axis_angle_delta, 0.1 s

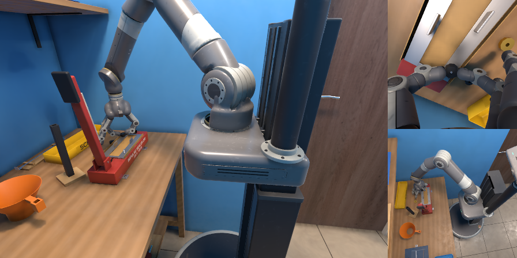R 531 -250 80, 0 0 -100, 86 50 0, 18, tips 0 -23 157, 30 97 176, 0 18 159, -30 98 175. Base. Camera 85 561 511, 11 -90 -43, -99 -12 -1

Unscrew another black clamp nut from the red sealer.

position: 0.1 0.0 -0.1; rotation: 0.00 -0.01 1.00 7.8; gripper: 2.2; thumb: 0.0 -0.2 0.0; index: 0.0 0.0 0.0; middle: 0.0 0.3 0.0; ring: 0.0 0.1 0.0
base: 0.0 0.0 0.0
